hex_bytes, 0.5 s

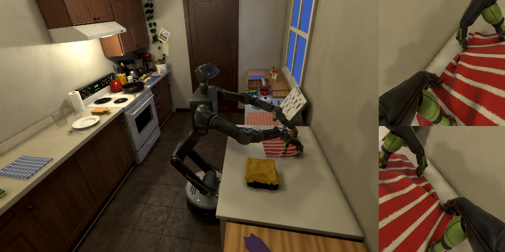R 646 958 1187, 5 100 2, 98 -6 17, 86, tips 16 -8 124, 21 92 126, 4 96 125, -12 95 122, -28 95 107. L 700 959 1382, 4 100 -3, -77 5 64, 86, tips 16 7 124, 21 -94 126, 4 -94 125, -12 -95 122, -27 -95 107. Base. Camera 1795, -6 49 87, 99 11 0

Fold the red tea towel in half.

7FA8508198428017F10107F57CC7EE7FA87C7E480C8608007FF8458027FC84A7E37FE7AD8197CE8058020087FC8217FC8017A88007FF7B88017FF7BA7FF7FC7BE7E0800800800
